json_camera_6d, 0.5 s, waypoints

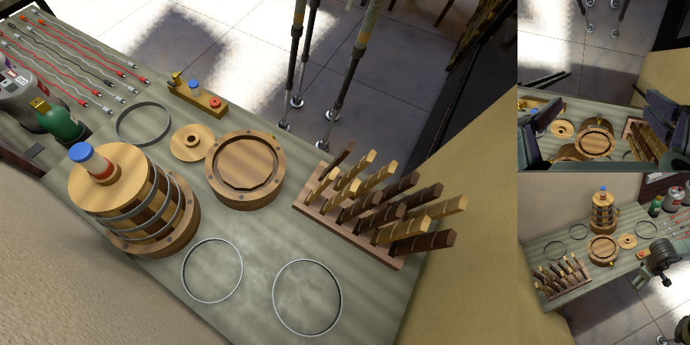R 148 -408 599, 1 45 89, 92 35 -19, 120. Base. Camera 652, -1 -45 -89
{"arm": {"position": [0.148, -0.408, 0.599], "rotation": [0.398, -0.821, 0.410, 0.917, 0.351, -0.189], "gripper": 0.120}, "base": [0.000, 0.000, 0.000]}

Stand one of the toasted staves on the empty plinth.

{"arm": {"position": [0.148, -0.409, 0.598], "rotation": [0.398, -0.820, 0.411, 0.917, 0.350, -0.189], "gripper": 0.120}, "base": [0.034, 0.000, -0.002]}
